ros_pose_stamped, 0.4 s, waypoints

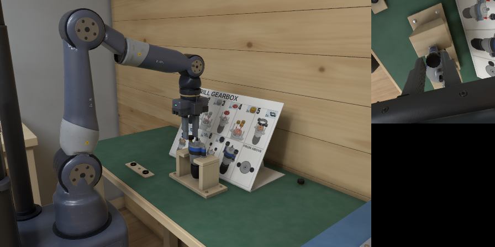R 426 -36 164, 0 0 -100, 100 -7 0, 26. Base. Camera -193 -830 492, 58 77 -28, 80 -60 -1
pose: {position: {x: 0.4257, y: -0.0357, z: 0.1636}, orientation: {x: -0.730, y: -0.684, z: 0.000, w: 0.000}}
gripper: {position: 0.0261}
base: {forward: 0.0000, left: 0.0000, turn_left: 0.000}

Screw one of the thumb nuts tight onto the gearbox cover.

pose: {position: {x: 0.4258, y: -0.0358, z: 0.1640}, orientation: {x: -0.361, y: -0.933, z: 0.000, w: 0.000}}
